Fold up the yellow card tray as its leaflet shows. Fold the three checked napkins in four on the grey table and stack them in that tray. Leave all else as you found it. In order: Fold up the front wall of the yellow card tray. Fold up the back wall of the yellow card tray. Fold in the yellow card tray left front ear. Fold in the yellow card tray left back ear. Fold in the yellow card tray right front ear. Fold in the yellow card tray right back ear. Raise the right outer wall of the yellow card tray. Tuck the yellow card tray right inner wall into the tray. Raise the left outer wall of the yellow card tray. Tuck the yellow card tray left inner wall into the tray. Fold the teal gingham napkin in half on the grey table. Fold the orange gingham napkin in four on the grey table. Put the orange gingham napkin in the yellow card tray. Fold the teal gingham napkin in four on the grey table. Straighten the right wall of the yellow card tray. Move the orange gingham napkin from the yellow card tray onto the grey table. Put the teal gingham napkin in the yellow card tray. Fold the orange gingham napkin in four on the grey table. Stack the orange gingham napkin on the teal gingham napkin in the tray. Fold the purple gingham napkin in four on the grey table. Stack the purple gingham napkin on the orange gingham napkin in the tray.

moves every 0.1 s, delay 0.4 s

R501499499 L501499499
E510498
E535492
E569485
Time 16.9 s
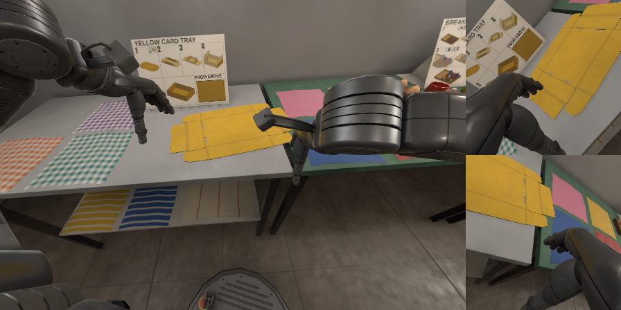C548 R530575309500600500525500597096t515488623i521606624m504606625r487607622l472604602e601532266 L445555326500600500475500403096t515512623i521394624m504394625r487393622l472396602e372543282 E515539

E601477
E619473
E618473
E599478
E565486
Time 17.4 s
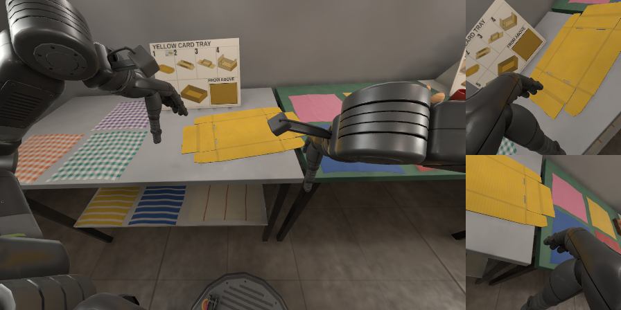C546 R539575304500600500535500594096t515488623i521606624m504606625r487607622l472604602e605533254 L456556330500600500465500406096t515512623i521394624m504394625r487393622l472396602e379544295 E521538

hold
hold
hold
hold
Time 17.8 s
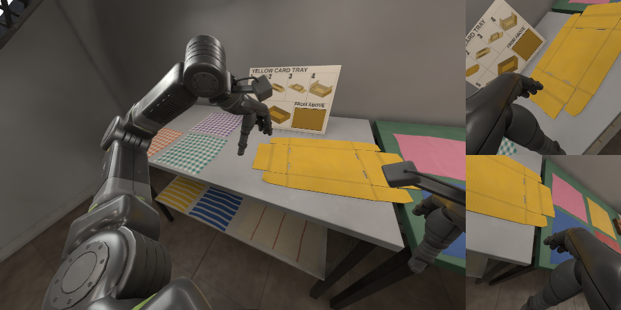C537 R570578273500600500575500567096t515488623i521606624m504606625r487607622l472604602e605536198 L508559335500600500426500433096t515512623i521394624m504394625r487393622l472396602e423547339 E548531

hold
hold
L506501500500502500500
L513504503500505500500
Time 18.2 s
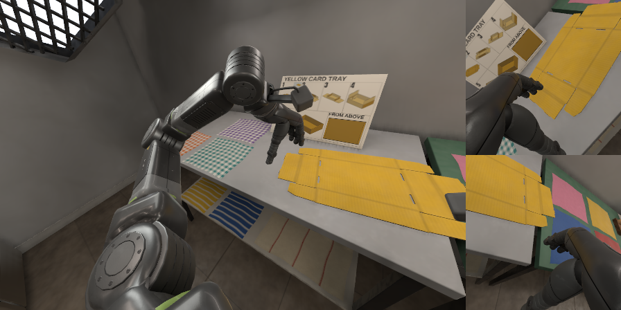C535 R575579264500600500582500557096t515488623i521606624m504606625r487607622l472604602e601537185 L521560332500600500418500442096t515512623i521394624m504394625r487393622l472396602e437548346 E555530

L521508506500508500500
L526511508500510500500
L531513508501511500500
L534513509501512500500
L535513509500513499500
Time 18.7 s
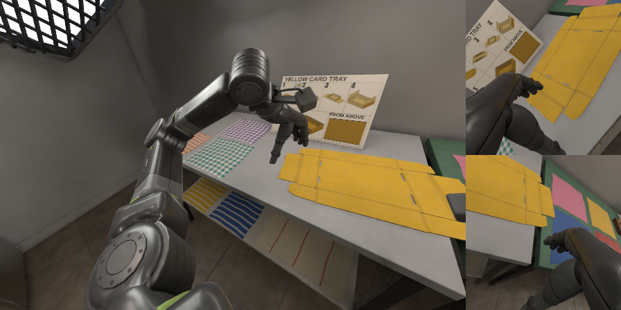C535 R575579264500600500582500557096t515488623i521606624m504606625r487607622l472604602e601537185 L525561333500600500416500446096t515512623i521394624m504394625r487393622l472396602e439549346 E555530

L535514510500513499500
L534514510500512499500
L535514510501513500500e524505502
L535513509501513500500e526504501
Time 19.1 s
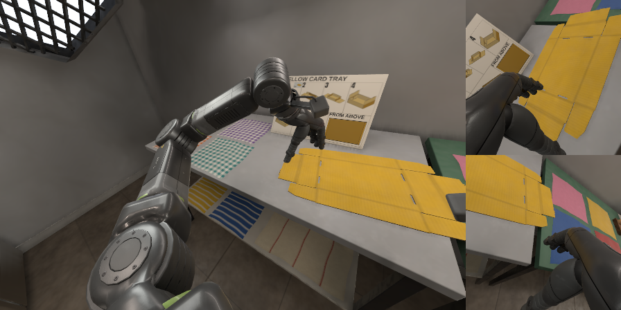C535 R575579264500600500582500557096t515488623i521606624m504606625r487607622l472604602e601537185 L536566336499600500409499458096t515512623i521394624m504394625r487393622l472396602e446551348 E555530

L535513509501513499500e527505500
L535513510500512499500
L535514510500512499500
L535514510500512500500
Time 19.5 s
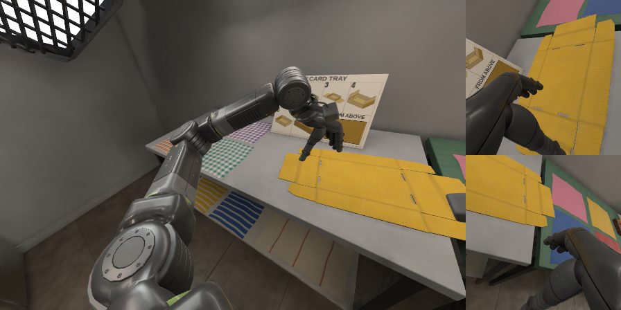C535 R575579264500600500582500557096t515488623i521606624m504606625r487607622l472604602e601537185 L550572341500600500403499475096t515512623i521394624m504394625r487393622l472396602e455554349 E555530

L535514510501513500500
L535513510501513499500
L534514509501513499500
L532518509500512499500
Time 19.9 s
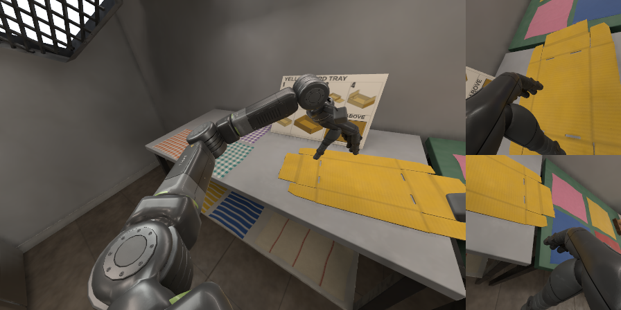C535 R575579264500600500582500557096t515488623i521606624m504606625r487607622l472604602e601537185 L566579346500600500400500495096t515512623i521394624m504394625r487393622l472396602e467556348 E555530

L528521508500511500500
L519526505500507500500
L509528502501503499500
L501526500e499511500
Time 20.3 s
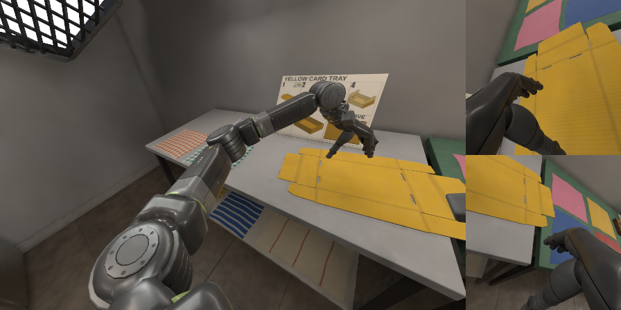C535 R575579264500600500582500557096t515488623i521606624m504606625r487607622l472604602e601537185 L578584349500600500401500511096t515512623i521394624m504394625r487393622l472396602e481558345 E555530

L499519499
R499499499 L499509499
hold
L500499499
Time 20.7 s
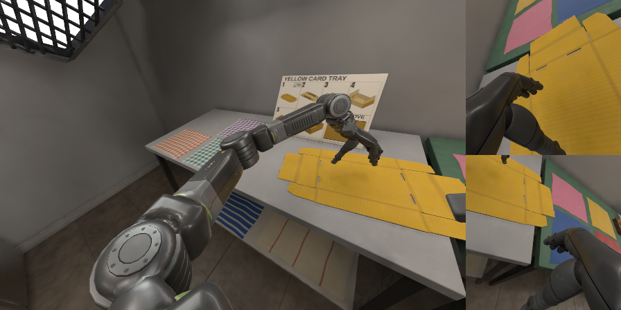C535 R575579264500600500582500557096t515488623i521606624m504606625r487607622l472604602e600537185 L586596352500600500402500521096t515512623i521394624m504394625r487393622l472396602e490563342 E555530

hold
hold
hold
L499498499
L499497498
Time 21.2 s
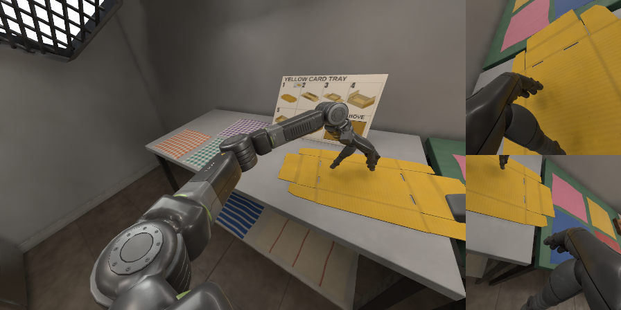C535 R575579264500600500582500557096t515488623i521606624m504606625r487607622l472604602e601537185 L587600352500600500402500521096t515512623i521394624m504394625r487393622l472396602e489565342 E555530

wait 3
L499499499
L499500499
L499502499
L499504499
L499504499
L500503499
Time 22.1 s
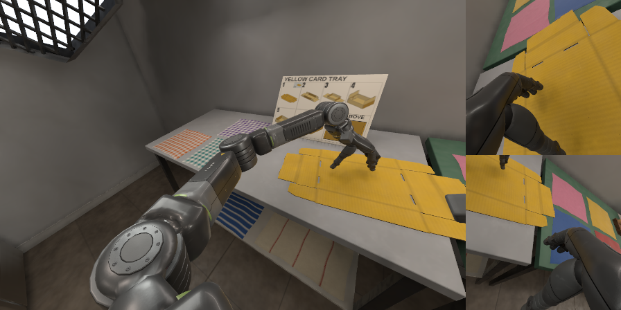C535 R575579264500600500582500557096t515488623i521606624m504606625r487607622l472604602e601537185 L587600352500600500402500521096t515512623i521394624m504394625r487393622l472396602e489565342 E555530

L500503499
L500503499
L499504499
L499504499
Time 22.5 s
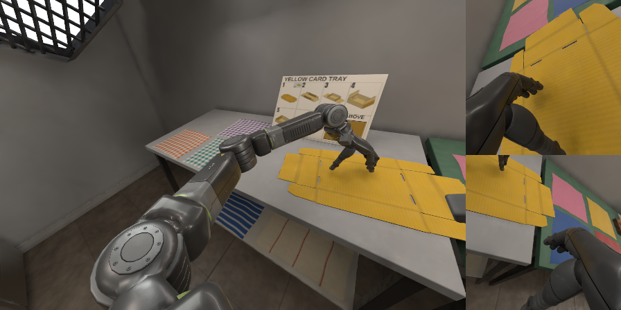C535 R575579264500600500582500557096t515488623i521606624m504606625r487607622l472604602e601537185 L586602352500600500402500521096t515512623i521394624m504394625r487393622l472396602e489566342 E555530

L499504499
L500503499
L500503499
L499504499
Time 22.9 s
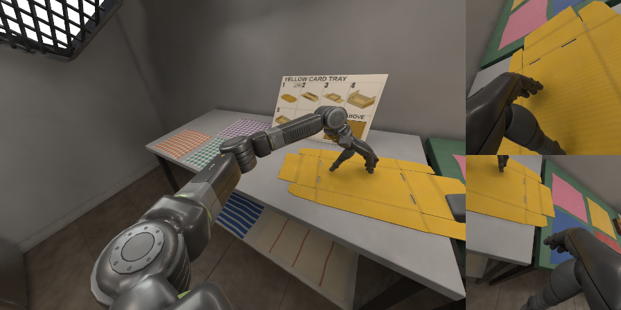C535 R575579264500600500582500557096t515488623i521606624m504606625r487607622l472604602e601537185 L587603352500600500402500521096t515512623i521394624m504394625r487393622l472396602e489567342 E555530

L500499499
L500498499
hold
hold
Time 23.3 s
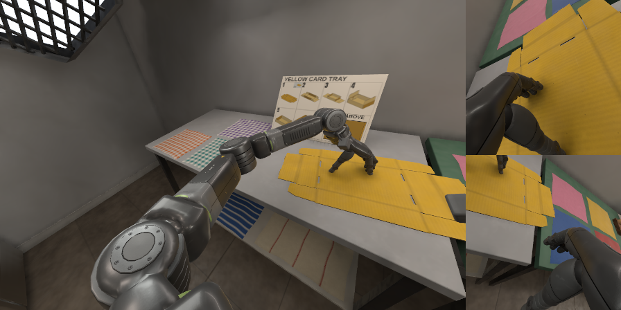C535 R575579264500600500582500557096t515488623i521606624m504606625r487607622l472604602e601537185 L587605352501600500402501521096t515512623i521394624m504394625r487393622l472396602e489568342 E555530

hold
hold
L499499499
L499500499
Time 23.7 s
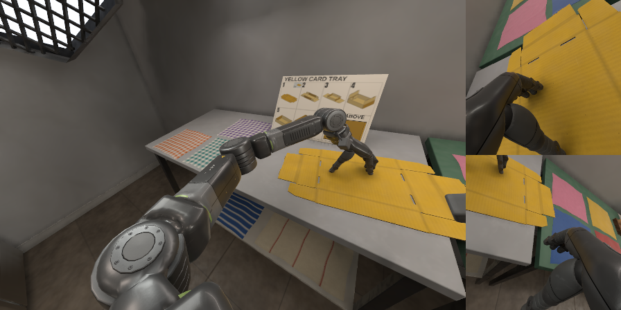C535 R575580264500600500582500557096t515488623i521606624m504606625r487607622l472604602e601537185 L587605352501600500402501521096t515512623i521394624m504394625r487393622l472396602e489567342 E555530

L499501499
L499503499
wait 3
L498503498
L496503498m500501501
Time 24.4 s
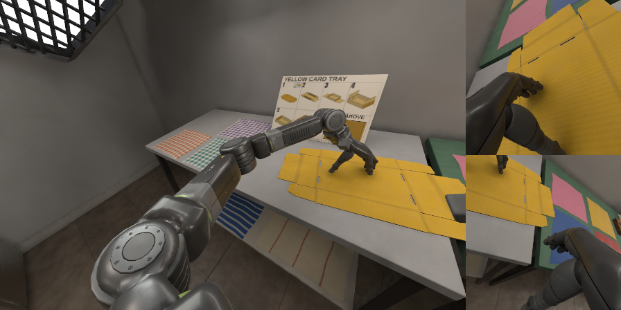C535 R575579264500600500582500557096t515488623i521606624m504606625r487607622l472604602e601537185 L587605352501600500402501521096t515512623i521394624m504393625r487393622l472396602e489568342 E555530

L494503497
L493503497500501502500
L492503496m501504501
L490503495m501505502
L489503495500501501500m502506502
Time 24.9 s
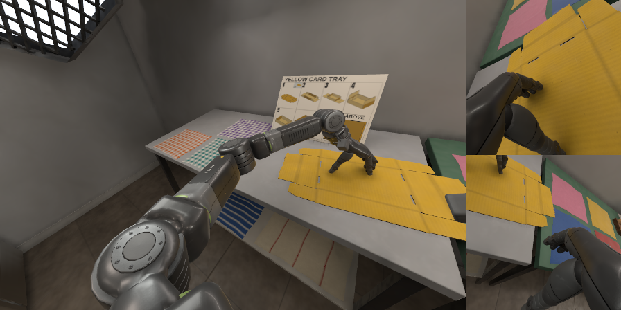C535 R575580264500600500582500557096t515488623i521606624m504606625r487607622l472604602e601537185 L586605352502600500402502521096t515512623i521394624m503392625r487393622l472396602e488568342 E555530

L490503496m502507502
L490503496499502502500t500501500m502508502
L491504496m501508501
L492504497m501509501
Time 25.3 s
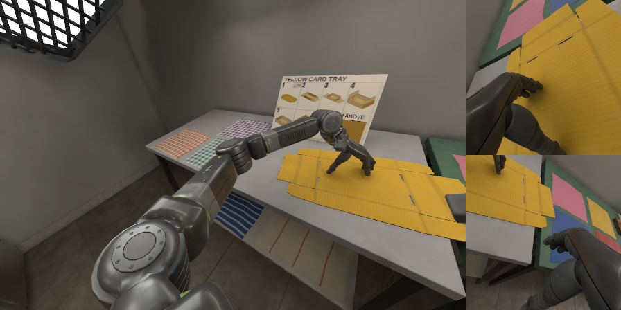C535 R575580264500600500582500557096t515488623i521606624m504606625r487607622l472604602e601537185 L584605351501600500402501522096t515512623i521394624m503390625r487393622l472396602e485568343 E555530

L494504497
L495504498m501509501
hold
hold
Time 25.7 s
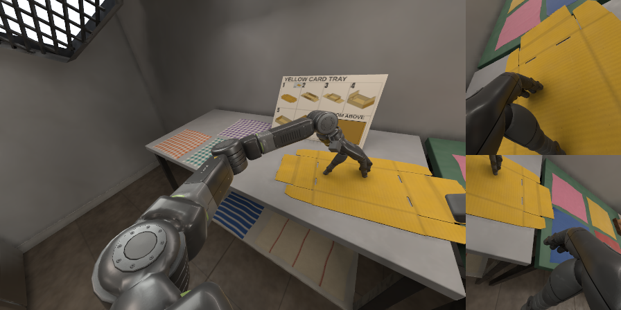C535 R575579264500600500582500557096t515488623i521606624m504606625r487607622l472604602e601537185 L581605350502600500403502523096t515513623i521394624m504390625r487393622l472396602e482569344 E555530

Lm501508502
Lt501499500
hold
L496504498
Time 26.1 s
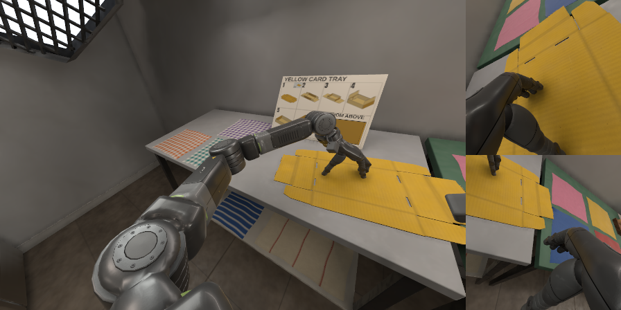C535 R575580264500600500582500557096t515488623i521606624m504606625r487607622l472604602e601537185 L579605350502600499403502523096t515513623i521394624m504393625r487393622l472396602e480569345 E555530

L494503498500501502500
L491504497
L490504497500501502500m500508502
L490504496500501502500
L491504496500501502500t499500500
L492504496500501502500
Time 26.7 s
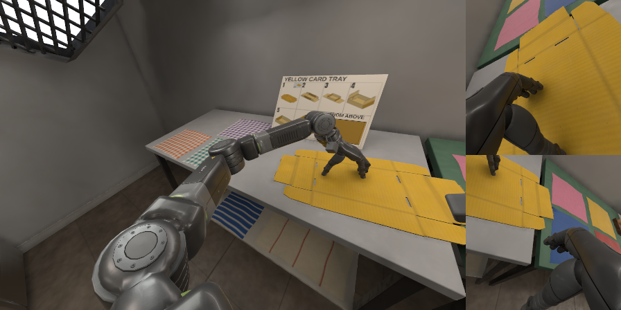C535 R575580264500600500582500557096t515488623i521606624m504606625r487607622l472604602e601537185 L579605349502600499403502524096t516512623i521394624m504394625r487393622l472396602e480569345 E555530

hold
L496504498
hold
Lm502507501
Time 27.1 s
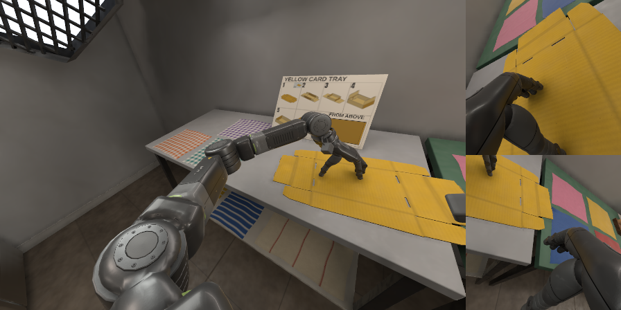C535 R575579264500600500582500557096t515488623i521606624m504606625r487607622l472604602e601537185 L576605348503600500403503525096t515512623i521394624m503394625r487393622l472396602e476570346 E555530

hold
Lt501500500
Lt501499500
Lt501498500
Lt501496500
Lt501496501
Lm502506501
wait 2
Lm501505501
hold
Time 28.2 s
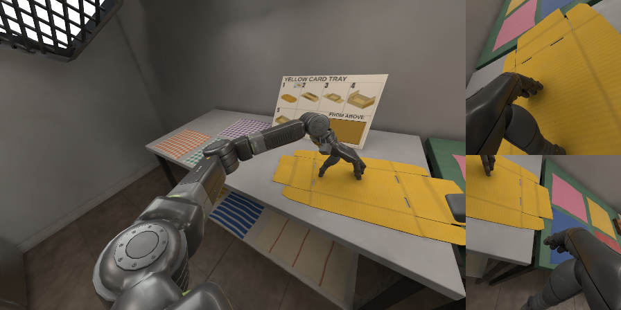C535 R575579264500600500582500557096t515488623i521606624m504606625r487607622l472604602e601537185 L575605348503600500403503525096t516509623i521394624m504394625r487393622l472396602e475570346 E555530

L499503498t500499500m500503501
hold
Lm500502501
Lm500501501
hold
L499504499m499500501
hold
L499503499m499499501
hold
Lm499498500
Lt499503500m499498500
Lt499504500
Lm499497500
Lt500503499
hold
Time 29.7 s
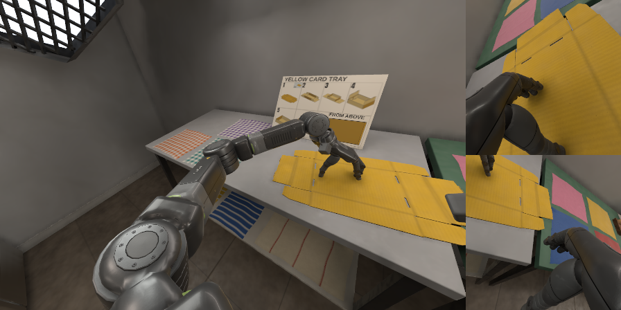C535 R575579264500600500582500557096t515488623i521606624m504606625r487607622l472604602e601537185 L575605348502600499403502525096t516507623i521394624m505396626r487393622l472396602e476570346 E555530

R502499500 Lm498497500
R509500501500498500500 Lm498496500
R517501502500497500500 L500503498t500500501
R525502503500495500500
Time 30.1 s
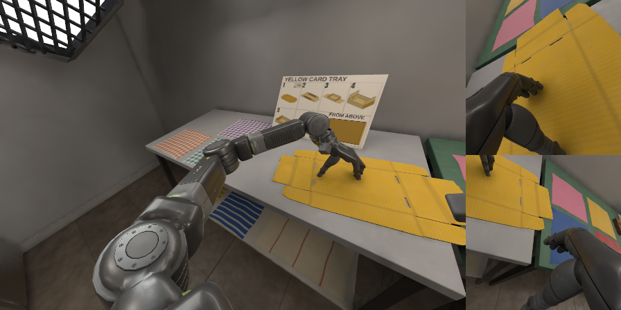C535 R575579264500600500582500557096t515488623i521606624m504606625r487607622l472604602e601537185 L574605348502600499403502525096t515512623i521394624m505395626r487393622l472396602e476570346 E555530

R530503504500494500500
R535503505501494500500
R537504506501493500500
R538504507500493500500 Lm500498500
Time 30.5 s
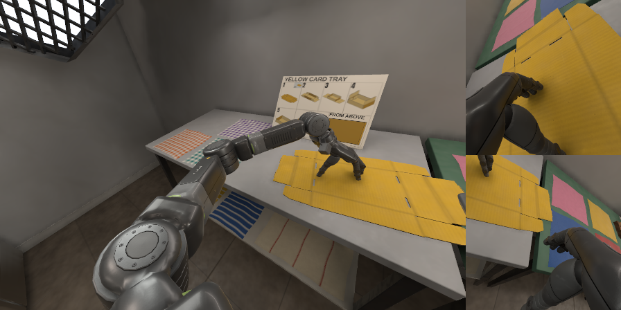C535 R580580265500600500580500560096t515488623i521606624m504606625r487607622l472604602e602538183 L574605348502600499403502525096t515513623i521394624m503393625r487393622l472396602e476570346 E555530

R538503507500493500500
R537503506501493500500
R538503506501493499500
R538504506501493499500
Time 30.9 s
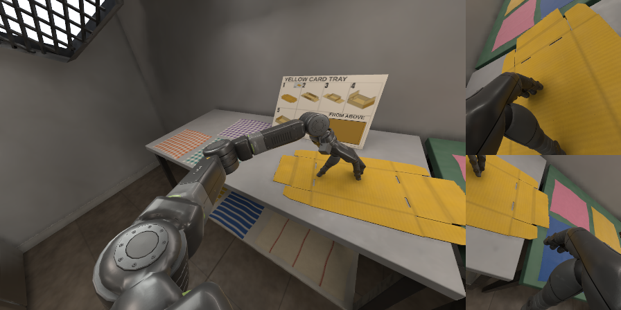C535 R594582267500600500574500567096t515488623i521606624m504606625r487607622l472604602e603542177 L574605348502600499403502525096t515513623i521394624m503393625r487393622l472396602e475570346 E555530

R537504507500493500500
R537504507500493500500
R536507508501493500500 Lm500499500
R535512509501494499500
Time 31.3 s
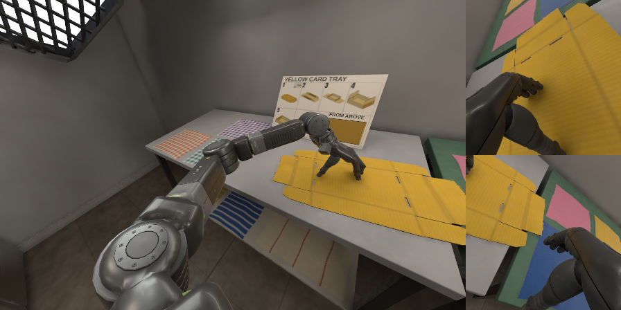C535 R607583270500600500568500573096t515488623i521606624m504606625r487607622l472604602e603546174 L574605348502600500403502525096t515513623i521394624m504393625r487393622l472396602e475570346 E555530

R531517510501496499500
R527522511
R522525511500499500500
R518527511 Lm501499500
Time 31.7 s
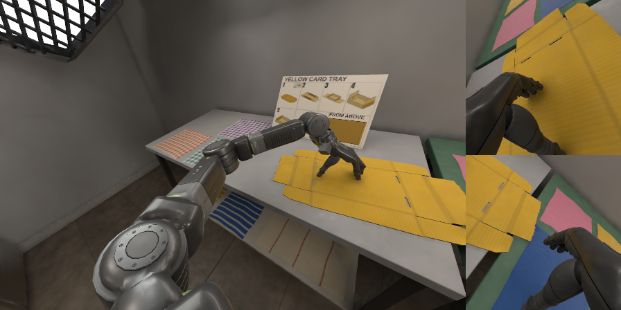C535 R624586273499600500560501580096t515488623i521606624m504606625r487607622l472604602e603549175 L574605348502600500403502525096t515513623i521394624m504393625r487393622l472396602e475570346 E555530

R515525510
R512520508 Lt500499500
R508513505
hold
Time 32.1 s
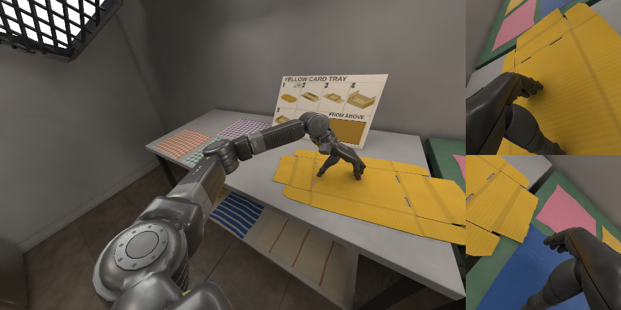C535 R634595278499600500557501582096t515488623i521606624m504606625r487607622l472604602e604553180 L574605348502600500403502525096t515513623i521394624m504393625r487393622l472396602e475570346 E555530

hold
hold
hold
hold
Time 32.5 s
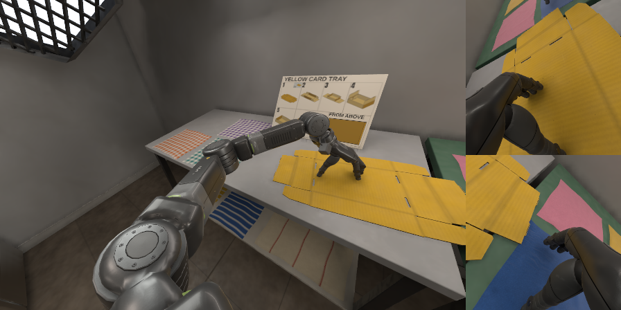C535 R639603281499600500557500582096t515488623i521606624m504606625r487607622l472604602e603557185 L574605348502600500403502525096t515512623i521394624m504393625r487393622l472396602e475570346 E555530

R500499498 L500503498m500500501
R499498498 Lt499499500
Lt500498500
Lt500499500
Lt500501501
hold
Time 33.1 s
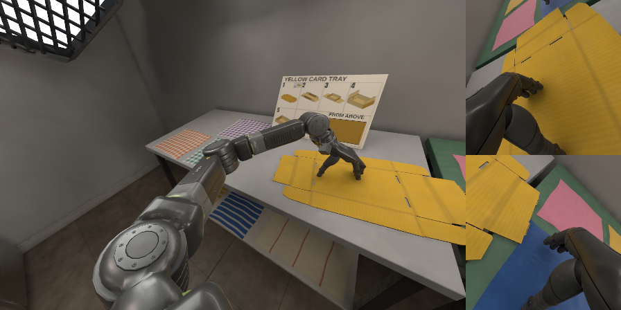C535 R639603281500600500557500582096t515488623i521606624m504606625r487607622l472604602e603558185 L574605348502600500403502525096t515512623i521394624m504393625r487393622l472396602e475570346 E555530

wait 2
R500501499
R500502499
R500503499
R500503499
R500504499
R500504500
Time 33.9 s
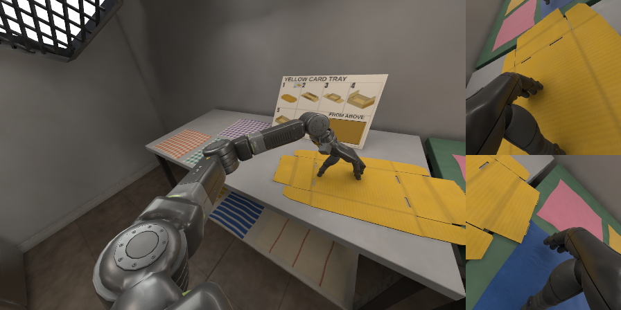C535 R639603281500600500557500582096t515488623i521606624m504606625r487607622l472604602e603558185 L574605348502600500403502525096t515512623i521394624m504394625r487393622l472396602e475570346 E555530

R500503500
R499502500
R499503499
R499504499
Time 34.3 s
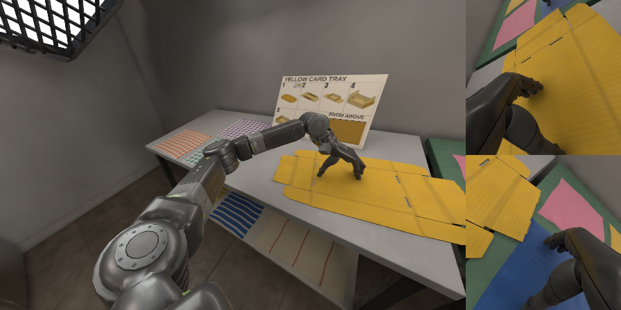C535 R639604281500600500557500582096t515488623i521606624m504606625r487607622l472604602e603558185 L574605348502600500403502525096t515512623i521394624m504394625r487393622l472396602e475570346 E555530

R500499499
hold
hold
hold
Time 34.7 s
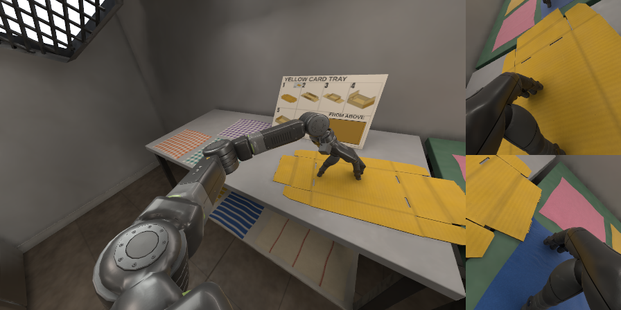C535 R639606281500600500557500582096t515488623i521606624m504606625r487607622l472604602e603559185 L574605348502600500403502525096t515512623i521394624m504394625r487393622l472396602e475570346 E555530

hold
hold
hold
hold
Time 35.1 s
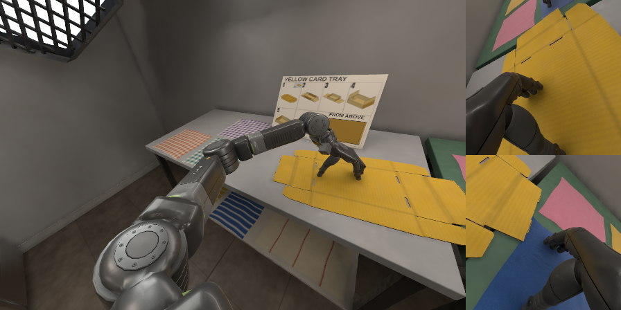C535 R639605281500600500557500582096t515488623i521606624m504606625r487607622l472604602e603559185 L574605348502600500403502525096t515512623i521394624m504394625r487393622l472396602e475570346 E555530

R499500499
hold
R499501499
hold
R500502499
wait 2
Rm501500501
hold
Lt500501500i500498499
Lt500507498i500492496m500496498r500498499
Lt498514493i500485492m500492495r500491495l499495497
Lt501519488i500479487m500481488r500488492l499491494
Lt500517487i500481486m500479486r500480486l498484486
R499502499 Lt502511490m500486489r500485489l498484485
